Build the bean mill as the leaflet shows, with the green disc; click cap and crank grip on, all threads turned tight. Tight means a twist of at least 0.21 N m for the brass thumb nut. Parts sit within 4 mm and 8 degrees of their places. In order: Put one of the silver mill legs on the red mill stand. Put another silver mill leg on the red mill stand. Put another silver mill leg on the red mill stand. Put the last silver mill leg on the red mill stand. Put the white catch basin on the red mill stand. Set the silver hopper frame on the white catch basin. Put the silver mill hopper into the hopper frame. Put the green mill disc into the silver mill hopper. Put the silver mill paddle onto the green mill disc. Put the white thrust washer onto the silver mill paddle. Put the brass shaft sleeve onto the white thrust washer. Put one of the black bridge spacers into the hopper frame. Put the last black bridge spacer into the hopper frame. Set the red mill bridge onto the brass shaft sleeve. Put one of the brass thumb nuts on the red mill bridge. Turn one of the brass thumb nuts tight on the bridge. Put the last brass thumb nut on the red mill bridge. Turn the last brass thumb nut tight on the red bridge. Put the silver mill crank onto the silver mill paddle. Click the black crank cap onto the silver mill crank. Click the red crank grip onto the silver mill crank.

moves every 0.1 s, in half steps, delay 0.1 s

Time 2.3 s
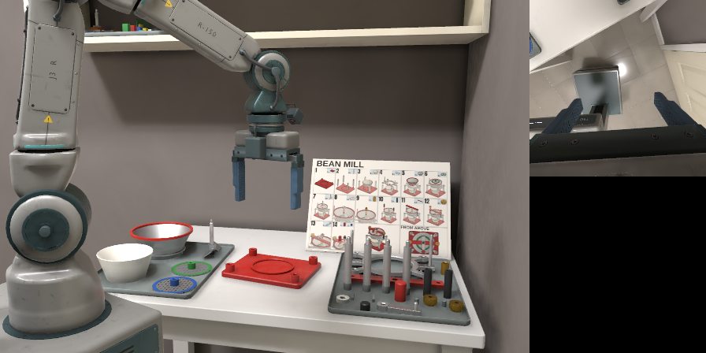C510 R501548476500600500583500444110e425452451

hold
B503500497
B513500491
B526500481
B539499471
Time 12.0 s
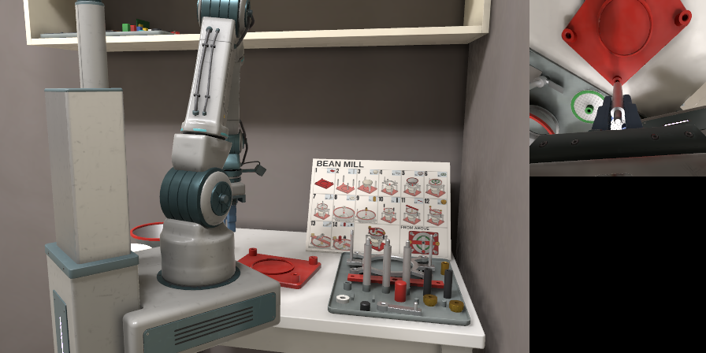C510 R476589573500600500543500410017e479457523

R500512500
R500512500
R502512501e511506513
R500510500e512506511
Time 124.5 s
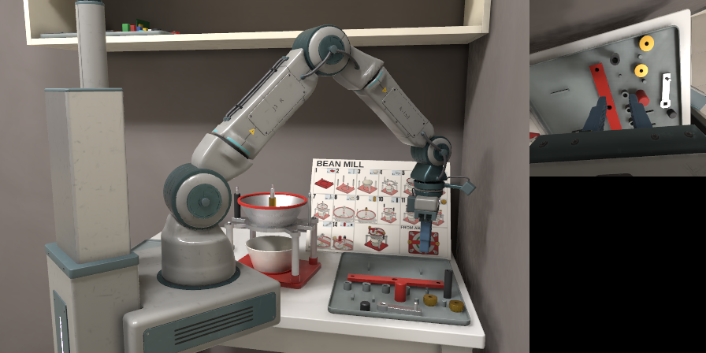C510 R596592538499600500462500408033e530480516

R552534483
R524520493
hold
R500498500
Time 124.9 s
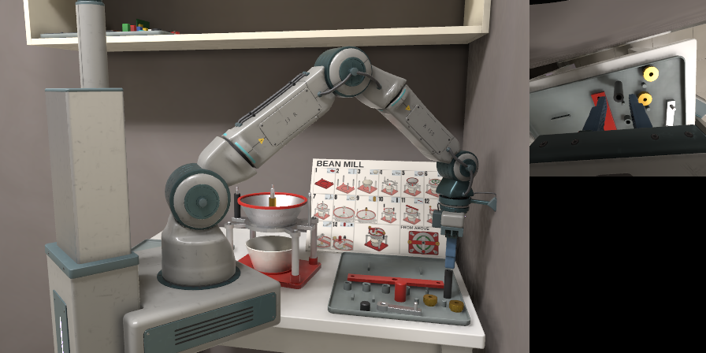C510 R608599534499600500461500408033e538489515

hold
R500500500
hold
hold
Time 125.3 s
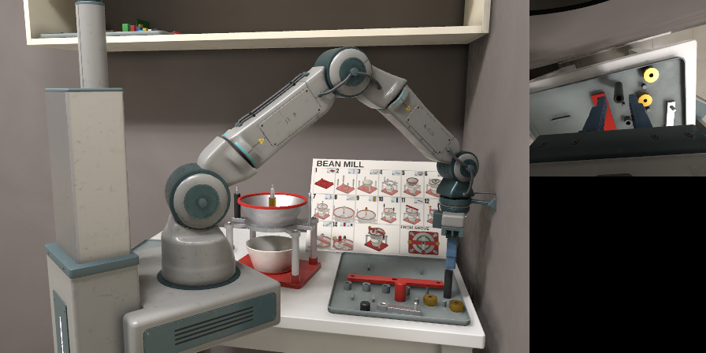C510 R608599534500600500462500408033e538488515

R500516500
R498536499
R498550499
R501546498
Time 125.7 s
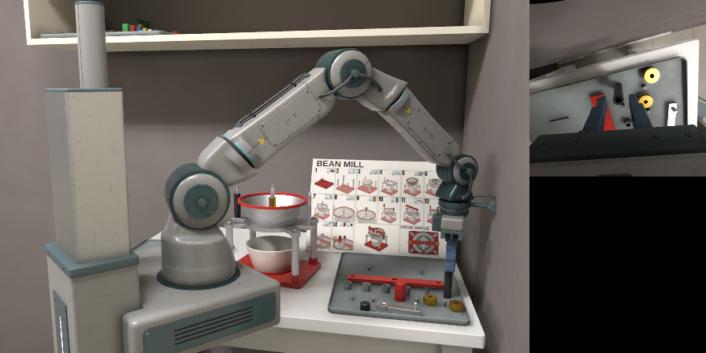C510 R607602534500600500462500408033e539490515

R501530498
hold
hold
hold
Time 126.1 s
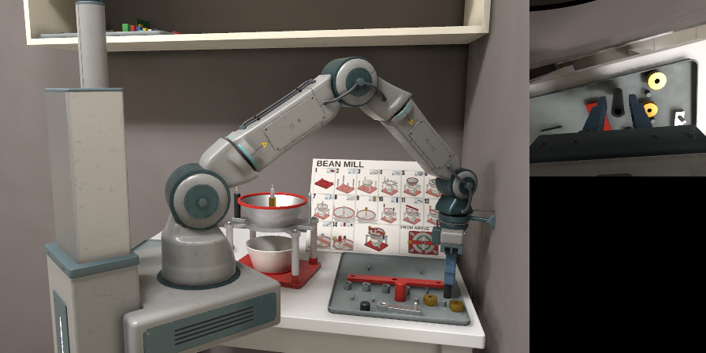C510 R607608533500600500462500408033e542493516

R500500500500500500466
hold
hold
hold
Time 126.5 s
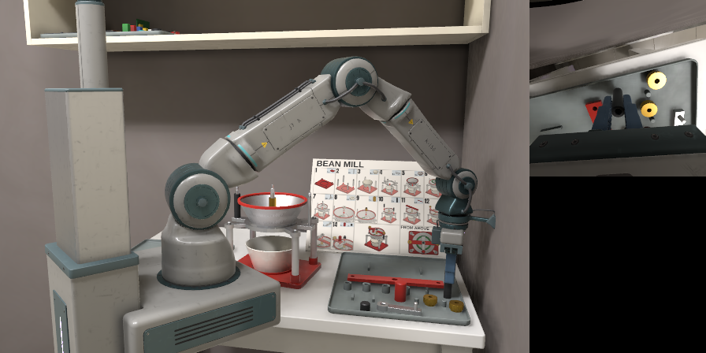C510 R607608533500600500462500408016e542493516

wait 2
R499474502
R496446503
R482414508
R461404518
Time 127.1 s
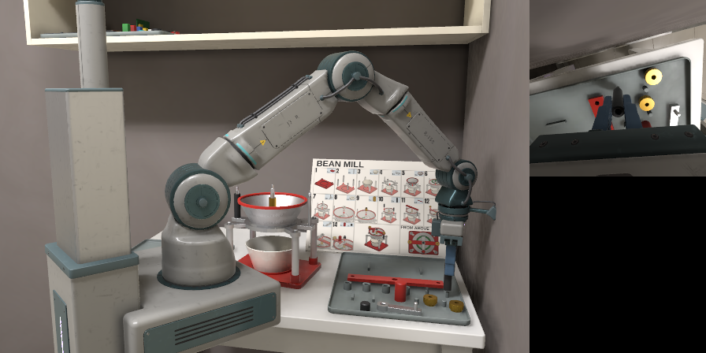C510 R607602534500600500462500408016e540491515

R435410529
R412426537
R402436543
R400438544499502502500
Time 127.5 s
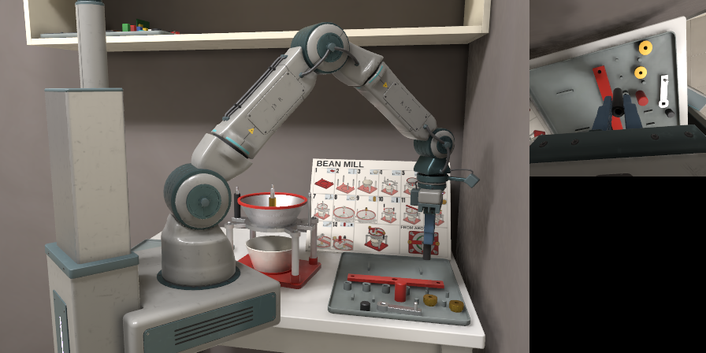C510 R593585540501600500461501408016e527477516

R400440544
R400440544
R401440545
R401440545499502502500
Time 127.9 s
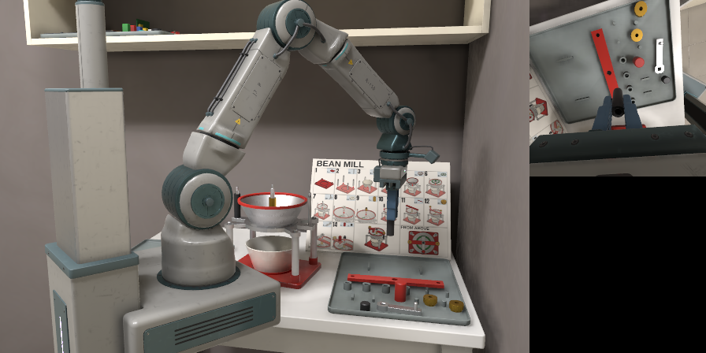C510 R576574548500600500461500408016e510465516

R401440545
R401440545
R401440542502502501500
R401440542
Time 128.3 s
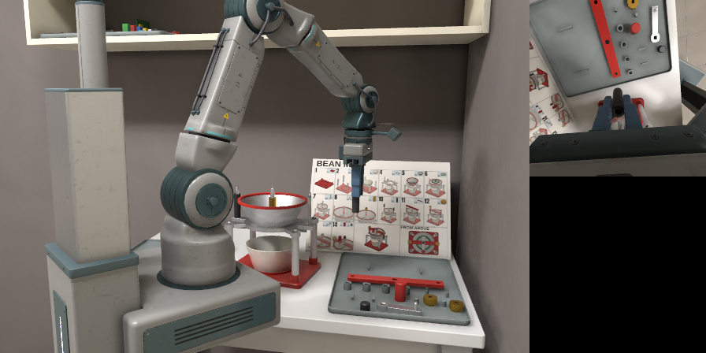C510 R554561558500600500460500409016e494458513

R401440542
R405444542
R422468536
R444492525499502502500
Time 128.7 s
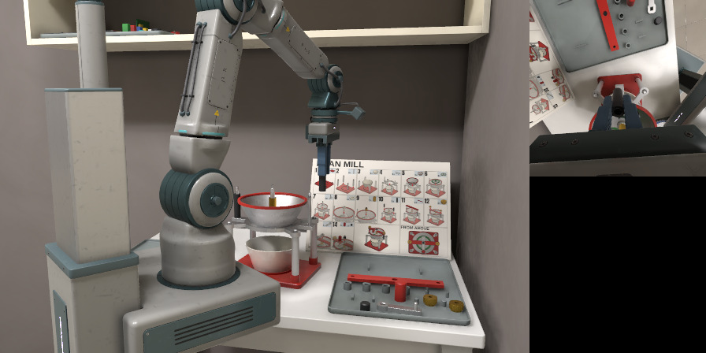C510 R535549567500600501459501409016e481454508

R470506514
hold
hold
hold
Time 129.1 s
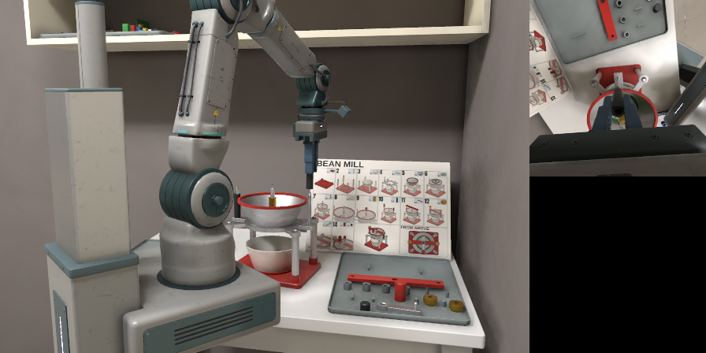C510 R529549569500600500458500409016e478453507

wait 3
R500502500
R500506500
R501510498
R501512498
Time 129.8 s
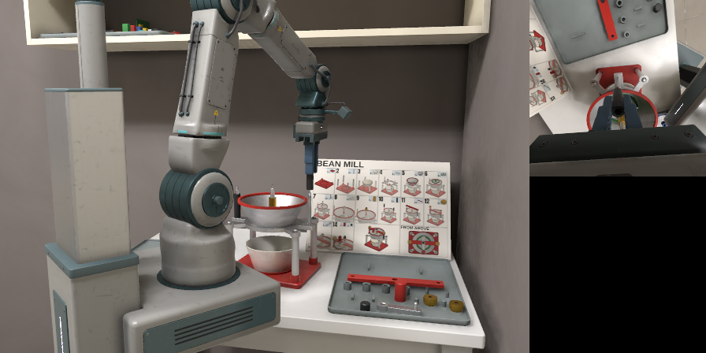C510 R529550569500600500458500409016e479454507

R501512498
R500512500
R500512500
R500514500
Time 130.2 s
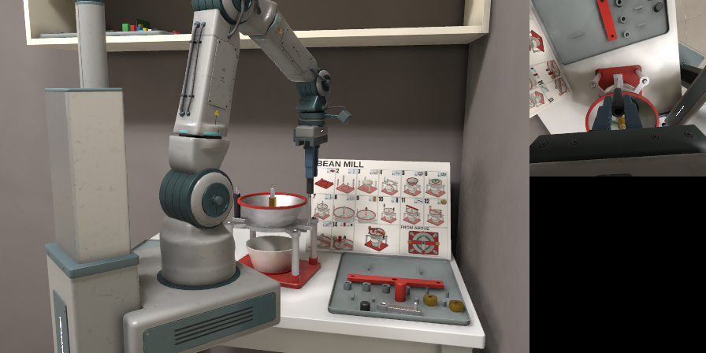C510 R529552569500600500458500409016e479454508

R500514500
R500512500
R500510500
R500508500
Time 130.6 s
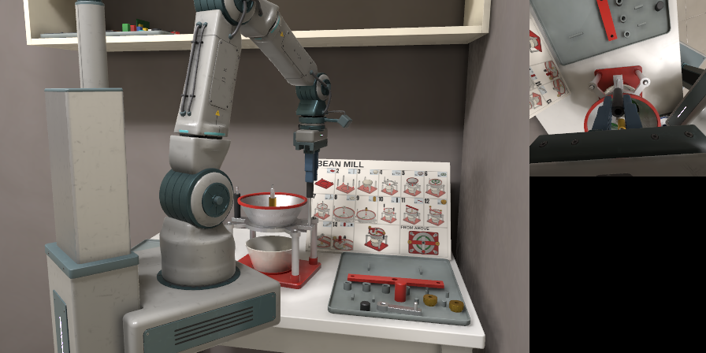C510 R529555569500600500458500409016e480454509

hold
hold
hold
R500506500
R500522500
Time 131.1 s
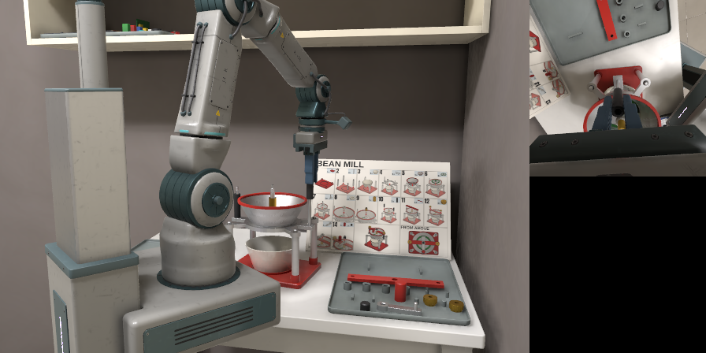C510 R529556569500600500458500409016e481454509

R500538500
R500548500
R501550498
R501550498
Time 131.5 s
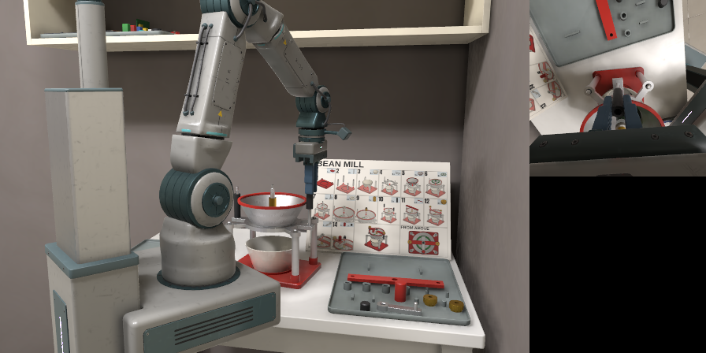C510 R529564569499600500458500409016e483455512

R500546500
R500540500
R500530500
R501516498
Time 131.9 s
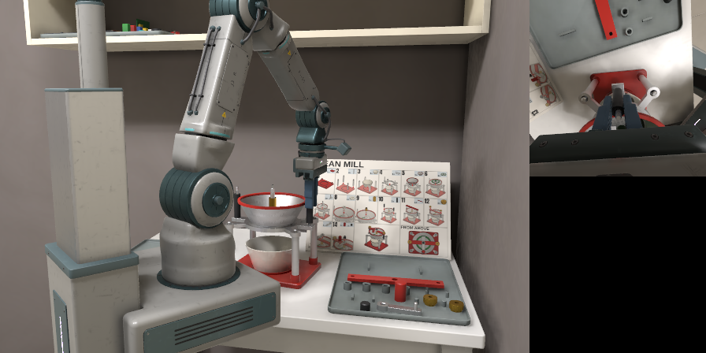C510 R529572569499600500458500409016e487457516

hold
hold
R500502500500500500512
hold
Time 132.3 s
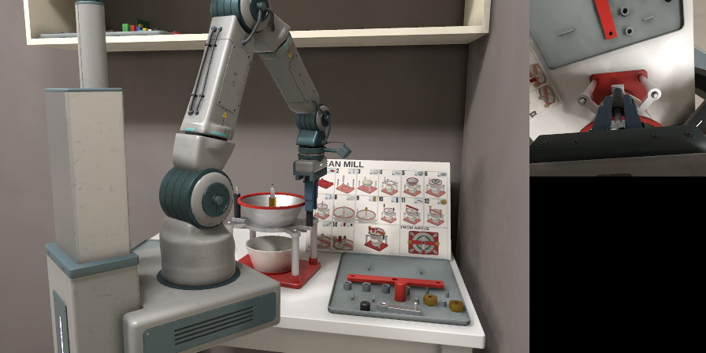C510 R529573569499600500458500409016e487457516

hold
hold
R500488500
R500466500
R505450498
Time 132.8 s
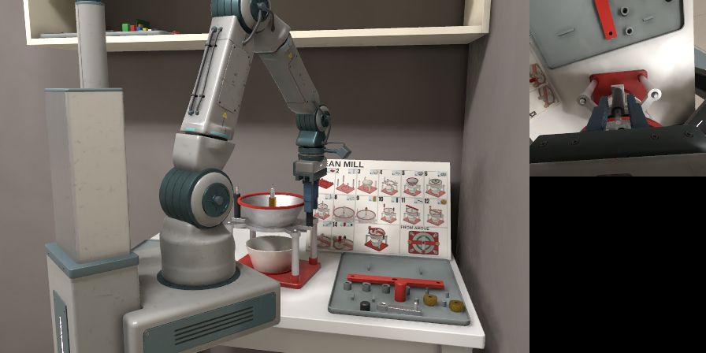C510 R529574569499600500458500409028e487457516

R512446495500498500500
R531472489500496500504
R554520483500494500500
R576564477500492500505
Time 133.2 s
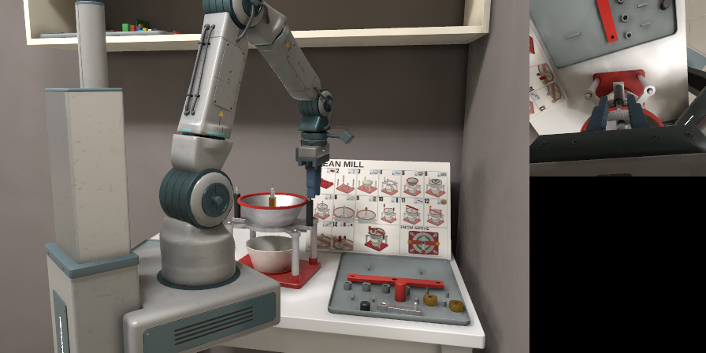C510 R532564568500600500459500409030e484455512

R584582474500490500500
R582582473500490500503
R580580472500490500500
R582580473500490500504
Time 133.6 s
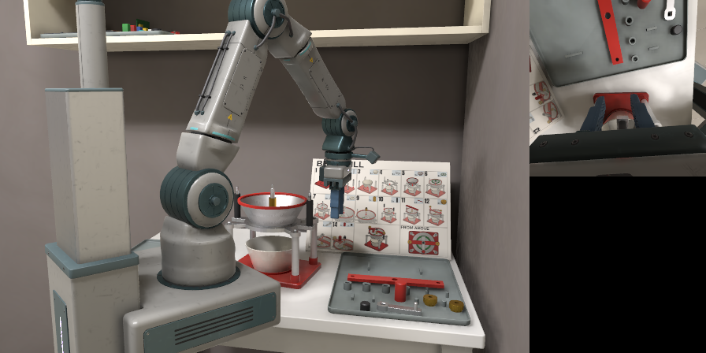C510 R547578563499600500465500406038e498461519

R582580473501490498500
R581578475501490498503
R581578475499490497500
R572576479499490497500
